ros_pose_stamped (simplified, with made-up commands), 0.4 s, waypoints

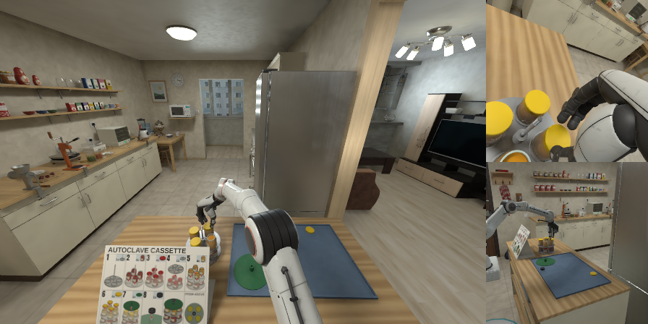R 752 353 170, 0 -1 -100, 58 81 -1, 38, tips 21 37 177, 34 96 178, 9 96 178, -14 57 93, -30 55 84. Base. Camera 36 158 819, 93 0 -37, 0 -100 0
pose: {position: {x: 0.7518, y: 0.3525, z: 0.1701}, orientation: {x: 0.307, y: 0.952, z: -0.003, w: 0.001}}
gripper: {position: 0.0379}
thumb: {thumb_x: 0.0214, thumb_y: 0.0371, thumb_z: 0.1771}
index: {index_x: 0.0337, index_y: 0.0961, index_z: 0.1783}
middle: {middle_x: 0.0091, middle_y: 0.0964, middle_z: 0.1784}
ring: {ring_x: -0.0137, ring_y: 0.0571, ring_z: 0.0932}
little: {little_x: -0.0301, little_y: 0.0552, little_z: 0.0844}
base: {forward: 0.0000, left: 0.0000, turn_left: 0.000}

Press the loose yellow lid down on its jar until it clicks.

pose: {position: {x: 0.7520, y: 0.3536, z: 0.1686}, orientation: {x: 0.304, y: 0.953, z: 0.002, w: 0.002}}
gripper: {position: 0.0155}
thumb: {thumb_x: 0.0215, thumb_y: 0.0505, thumb_z: 0.1752}
index: {index_x: 0.0328, index_y: 0.0837, index_z: 0.1775}
middle: {middle_x: 0.0091, middle_y: 0.0840, middle_z: 0.1765}
ring: {ring_x: -0.0138, ring_y: 0.0572, ring_z: 0.0893}
little: {little_x: -0.0294, little_y: 0.0564, little_z: 0.0807}
base: {forward: 0.0001, left: -0.0004, turn_left: 0.000}
